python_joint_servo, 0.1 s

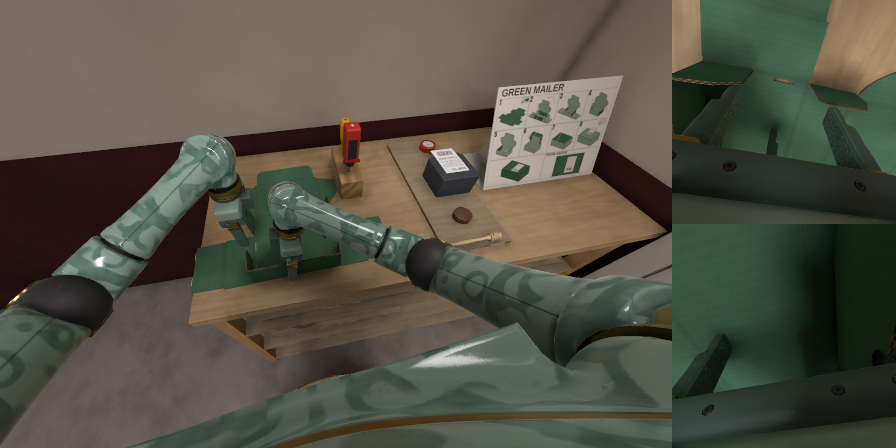R joints 44 3 -55 78 75 -114 4, 449 18 15, 3 14 -99, -100 5 -2, 110. L joints 58 15 -53 79 97 -132 2, 512 111 95, 0 2 -100, 100 -5 -1, 82. Torso joints 402. Base. Head -15 53. Camera 115 -19 571, 58 -16 -80, -26 -97 0
right.servo_j([0.771, 0.046, -0.959, 1.366, 1.301, -1.983, 0.070])
right.gripper.move(0.110)
left.servo_j([1.004, 0.264, -0.931, 1.380, 1.697, -2.305, 0.042])
left.gripper.move(0.082)
torso.move(0.402)
base.move(0.000, 0.000, 0.000)
head.move(-0.261, 0.925)

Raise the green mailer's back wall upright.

right.servo_j([0.775, 0.038, -0.954, 1.332, 1.312, -1.973, 0.046])
left.servo_j([1.083, 0.151, -0.883, 1.087, 1.562, -2.195, -0.186])
left.gripper.move(0.086)
head.move(-0.260, 0.926)
